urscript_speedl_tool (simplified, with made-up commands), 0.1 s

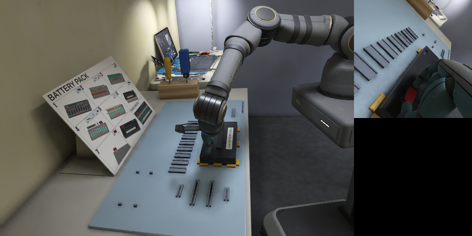R 43 443 655, -6 100 2, 20 -1 98, 17, tips 14 19 90, 14 60 92, 5 36 60. Base. Camera 481, -5 45 89, 99 12 0

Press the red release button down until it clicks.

speedl(in_tool([0.004, 0.008, -0.016, 0.00, 0.00, 0.00]), a=5)
rq_move(201)
set_thumb([0.000, 0.000, 0.000])
set_index([0.000, 0.000, 0.000])
set_middle([0.000, 0.000, 0.000])
set_base([0.000, 0.000, 0.00])
